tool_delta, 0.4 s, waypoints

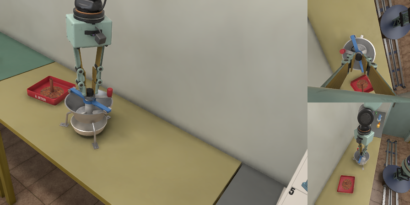R -156 525 841, 0 100 -1, -88 0 -48, 27. Camera 714, 7 55 83, 99 -12 0

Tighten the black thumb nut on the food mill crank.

R498499501500500579473
